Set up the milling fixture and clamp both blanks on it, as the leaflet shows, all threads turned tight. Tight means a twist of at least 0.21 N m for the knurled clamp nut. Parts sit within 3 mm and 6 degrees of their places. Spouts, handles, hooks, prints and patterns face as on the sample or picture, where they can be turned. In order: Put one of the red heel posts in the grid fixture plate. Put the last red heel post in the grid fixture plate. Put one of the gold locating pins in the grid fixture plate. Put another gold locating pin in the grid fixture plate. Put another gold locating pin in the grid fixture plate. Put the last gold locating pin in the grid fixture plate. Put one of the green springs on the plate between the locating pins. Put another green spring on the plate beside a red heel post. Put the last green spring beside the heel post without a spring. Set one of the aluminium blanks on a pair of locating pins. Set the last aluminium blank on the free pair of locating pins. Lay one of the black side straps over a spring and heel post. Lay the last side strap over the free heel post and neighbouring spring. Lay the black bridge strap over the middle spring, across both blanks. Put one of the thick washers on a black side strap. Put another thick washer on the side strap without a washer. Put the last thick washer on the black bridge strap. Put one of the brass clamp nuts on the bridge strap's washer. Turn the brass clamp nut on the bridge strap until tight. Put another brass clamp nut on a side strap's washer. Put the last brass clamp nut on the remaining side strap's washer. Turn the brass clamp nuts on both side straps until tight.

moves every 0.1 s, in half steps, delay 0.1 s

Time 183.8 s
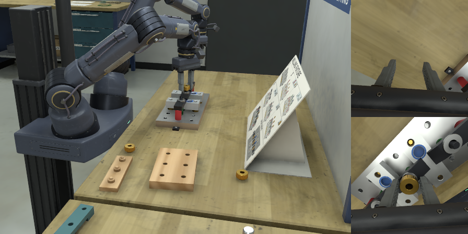C522 R511617609500600500440500420038e480547538 L528611695500600500528500404049e478523641

R500500498500390500500
R496498501500390500500e517528491
R498498500500390500500
R498500498500388500500
R498498498500388500500e515526493
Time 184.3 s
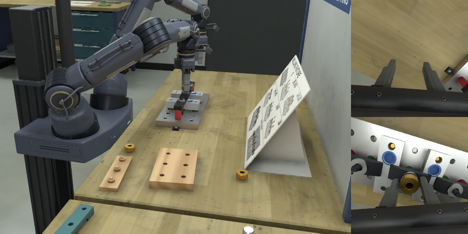C522 R512617609500600500535500406038e484553535 L528611695500600500528500404049e477523641

R498498498500386500500
R498498498500388500500
R498500498500390500500e514526498
R498500498500388500500
R498500498500390500500e512526498
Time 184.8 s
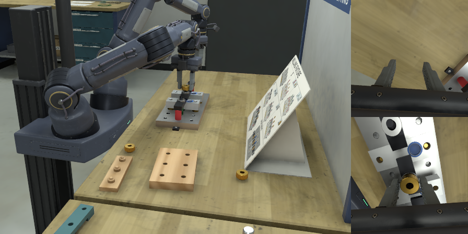C522 R511617609500600500598500481038e487560534 L528611695500600500528500404049e478523641

R498498498500388500500
R498498498500386500500e510524500
R498498498500386500500
R498498498500388500500e508522501
R498500498502388500500
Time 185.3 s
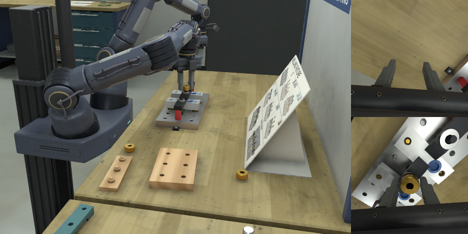C522 R511617609499600500569501573038e489565534 L528611695500600500528500404049e477523641

R498500498502386500500e508522501
R498498498500388500500
R498498498500388498500e506518501
R498498500502388498500
R498500498500388500500e507520503
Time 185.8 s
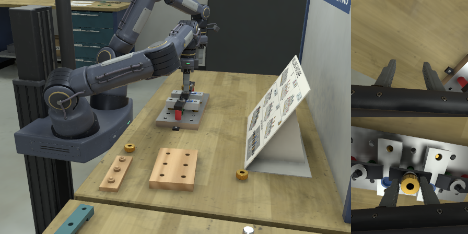C522 R511617609500600500475500597038e491570534 L528611695500600500528500404049e477523641

R498498498500390500500
R498498498500400500481e505514503
R498498498500434500500
R496500499500470500500
R498498498500492500500
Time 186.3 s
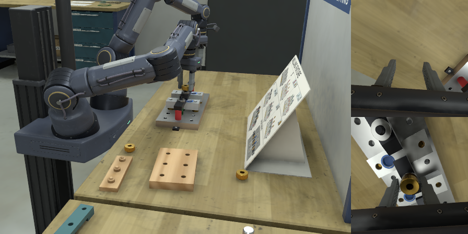C522 R512617609500600500413500550038e492573534 L528611695500600500528500404049e477523641

hold
hold
hold
hold
R498498498500544500500e500498500
R498498498500590500500
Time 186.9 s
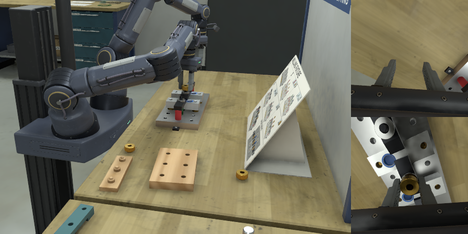C522 R511617609500600500419500558032e492572534 L528611695500600500528500404049e477523641

R498498498500610500500e496488499
R498498498500610500500
R500498498500614500500e496486501
R500498498500612500500
R500498498500614500500e496486499
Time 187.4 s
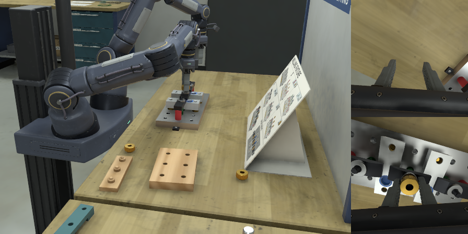C522 R511617609499600500506500600032e491568534 L528611695500600500528500404049e478523641

R500498498500612498500
R499498496500612498500e494484499
R499498496500614500500
R499498496500612500500
R499498496498610500500e490478502
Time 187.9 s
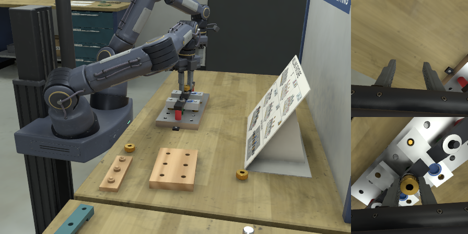C522 R512618609500600501588500548032e489563534 L528611695500600500528500404049e477523641

R497498496498612500500e492484503
R496498499500612500500
R498498498500614500500e491480504
R498498498500614500500
R498498498500612500500e491480506
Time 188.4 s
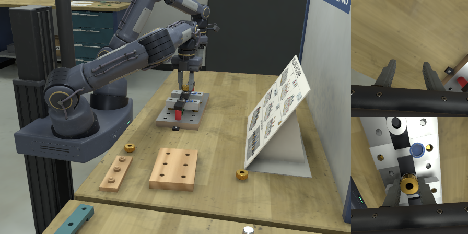C522 R511618609500600500588500452031e486558534 L528611695500600500528500404049e477523641

R498498498500614500500
R498498498500612500500
R498498498500612500500e487478508
R498498498500614500500
R498498498500612500500e487480508
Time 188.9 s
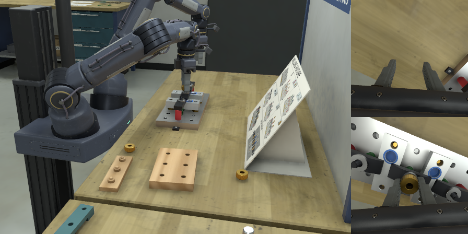C522 R511618609500600500505500400031e483551536 L528611695500600500528500404049e477523641

R498498498500612500500
R497498496500610500500
R497498496500612500500e486480511
R497498496500612500500
R497498496500612500500
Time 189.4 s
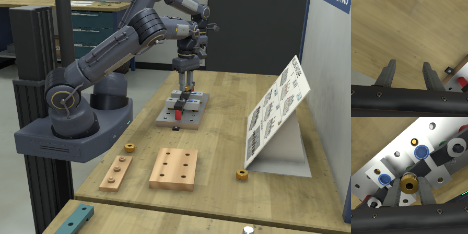C522 R511618609500600500418500442031e478545539 L528611695500600500528500404049e477523641

R497498496500614500500e484478515
R497498496500612500500
R497498496500598500510
R497498496500566500508
R497498496500530500500
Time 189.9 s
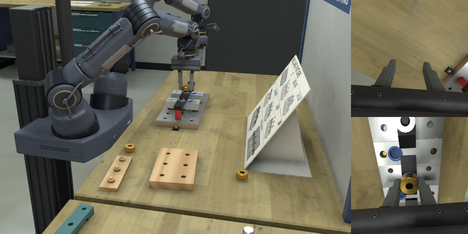C522 R512618609500600500403500526031e474540542 L528611695500600500528500404049e477523641

hold
hold
hold
hold
hold
R498498498500454500500
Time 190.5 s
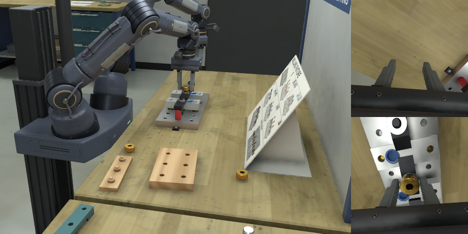C522 R512618609500600500404500529039e474540543 L528611695500600500528500404049e477523641

R498498498500410500500
R498500498500388500500
R498500498500388500500e522524486
R498498498500388500500
R498498498500388500500e520528486
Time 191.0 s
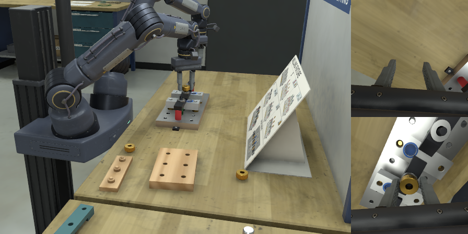C522 R512618609500600500418500443039e478544539 L528611695500600500528500404049e478523641

R498498498500386500500
R498500498500388500500
R498498498500386500500e518526489
R498500498500386500500
R498500498500388500500
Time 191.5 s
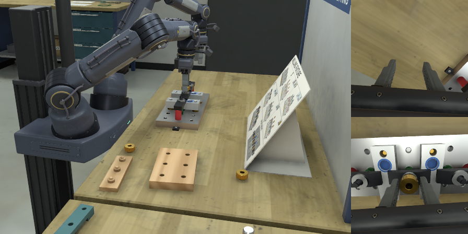C522 R512618609500600500506500400039e482551536 L528611695500600500528500404049e477523641

R498498498500388500500e517528493
R496498501500388500500
R498500498500390500500
R498498498500390500500e513526496
R498498498500388500500
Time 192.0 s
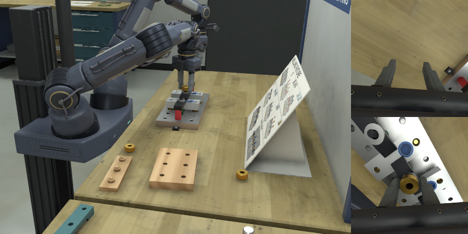C522 R511618609500600500587500451039e486557535 L528611695500600500528500404049e478523641

R498500498500386500500
R498498498500388500500e512526498
R498498498500390500500
R498498498502390500500
R498500500502388500500e510522498
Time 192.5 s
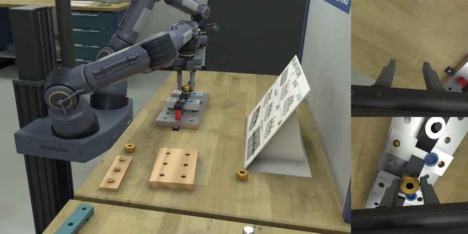C522 R511618609500600500588500548039e488563534 L528611695500600500528500404049e477523641

R498500498500386500500
R498498498500386500500e509524503
R498498498500388500500
R498500498500388500500e509524503
R498498498502388500500
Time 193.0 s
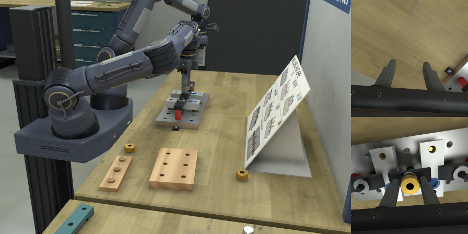C522 R511618609499600500504500600039e491568534 L528611695500600500528500404049e477523641

R498498498502388500500
R498498498500388498500e504516501
R498500500500392498500
R498500498500400500481e507520503
R498498498500434500500
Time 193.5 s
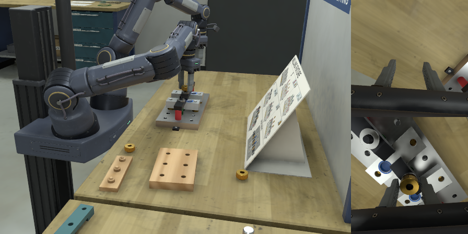C522 R512618609500600499420500559039e492572534 L528611695500600500528500404049e477523641

R498498498500472500500
R498498498500492500500
hold
hold
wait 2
R498498498500546500500
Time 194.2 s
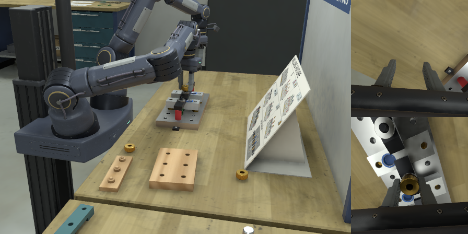C522 R511618609500600499412500548032e492573534 L528611695500600500528500404049e478523641

R498498498500590500500e496488499
R498498498500612500500
R498498498500614500500e496488499
R498498498500612500500
R498498498500612500500e496486499
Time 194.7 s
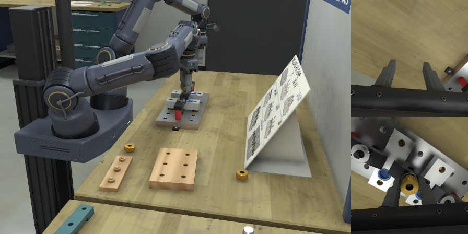C522 R511618609499600500475500597032e491569534 L528611695500600500528500404049e477523641

R498498498500614500500
R500498498500612500500e494484499
R499498496500610500500
R499498496500612500500e494482501
R497498496498614500500
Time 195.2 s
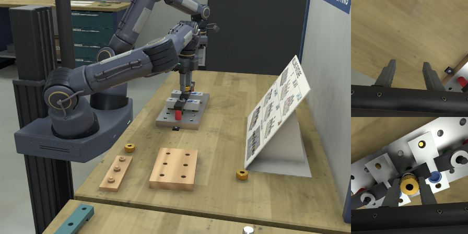C522 R511618609499600501569500573032e489564534 L528611695500600500528500404049e477523641

R497498496498612500500e492482503
R497498496498612500500
R497498496498612500500e491480504
R497498496498614500500
R497498496498612500500e491482504
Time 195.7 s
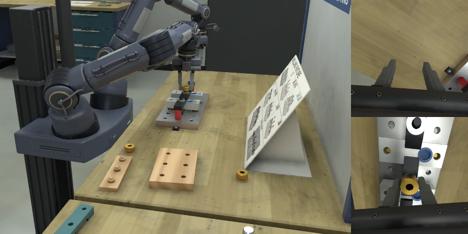C522 R512618609500600501598500480032e486558534 L528611695500600500528500404049e477523641

R497498496500612500500
R497498496500612500500
R495498497500612500500e487476506
R495498497500612500500
R495498497500612502500
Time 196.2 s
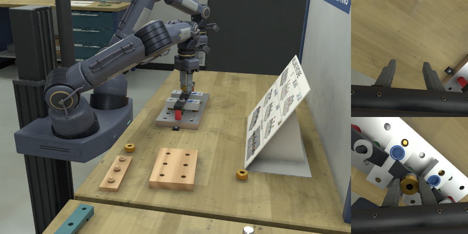C522 R512618609501600500534500406032e483552536 L528611695500600500528500404049e477523641

R495498497500610502500e488480510
R495498497500610500500
R495498497500614500500e486478513
R495498497500614500500
R496498499500610500500e486480515
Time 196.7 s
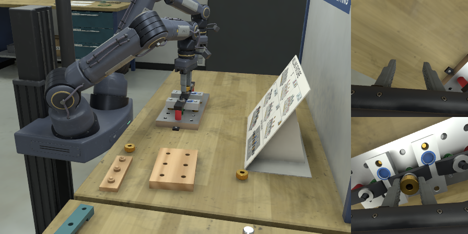C522 R512618609500600500438500421032e479546538 L528611695500600500528500404049e477523641

R496498499500610500500
R496498499500612500500
R496498499500610500500e483480517
R496498499500602500510
R498498498500568500506
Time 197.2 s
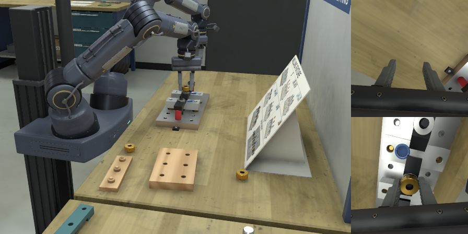C522 R512618609500600500400500508032e474540542 L528611695500600500528500404049e477523641

R498498498500530500500
hold
hold
hold
hold
hold
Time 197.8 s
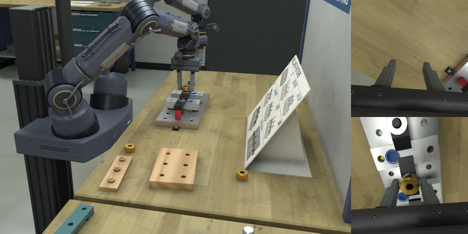C522 R512618609500600500404500529038e473539543 L528611695500600500528500404049e477523641

R498498498500456500500
R498498498500412500500
R498500498500394500500
R498500498500390500500
R498498498500390500500e520524486
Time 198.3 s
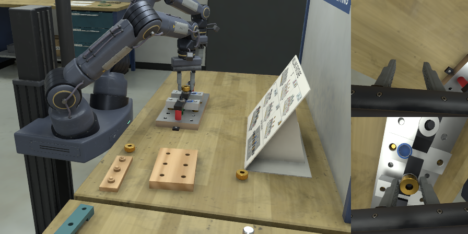C522 R511618609500600500408500462038e476542541 L528611695500600500528500404049e477523641

R498498498500390500500
R498498498500390500500
R498500498500392500500e520528488
R498500500500392500500
R500500498500390500500
